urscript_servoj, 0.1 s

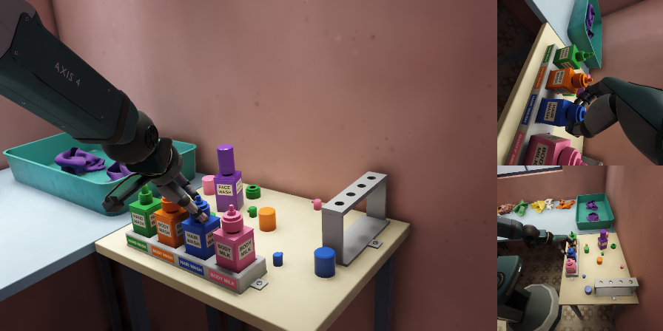R joints -21 -2 131 3 -47, 507 157 915, 45 -30 -84, 55 83 0, 40, tips 15 19 125, 24 74 126, 7 74 125. Torso joints 469. Base. Camera 7 -395 1269, 71 61 -35, 63 -78 -7
servoj([-0.3668, -0.0344, 2.2880, 0.0569, -0.8134])
rq_move(150)
set_thumb([0.015, 0.019, 0.125])
set_index([0.024, 0.074, 0.126])
set_middle([0.007, 0.074, 0.125])
set_torso([0.469])
set_base([0.000, 0.000, 0.0000])

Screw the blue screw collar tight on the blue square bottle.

servoj([-0.3686, -0.0386, 2.2970, 0.0411, -0.8236])
set_index([0.023, 0.074, 0.126])
set_middle([0.007, 0.074, 0.126])
set_base([0.000, 0.000, -0.0002])
